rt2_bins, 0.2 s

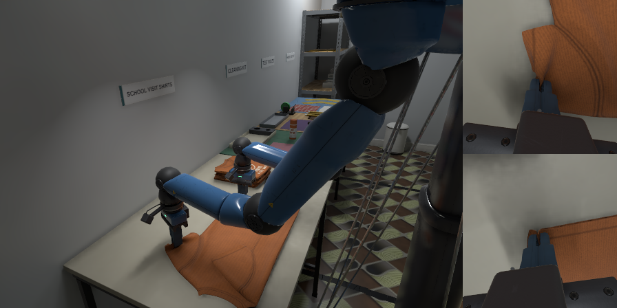R 502 -211 17, 0 0 -100, -100 0 0, 3. L 582 133 25, 1 -1 -100, -88 48 -1, 4. Base. Camera 79 704 619, 42 -83 -37, -90 -44 -3

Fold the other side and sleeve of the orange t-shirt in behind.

0 127 128 131 128 125 128 241 126 128 137 127 126 136 255 128 128 128
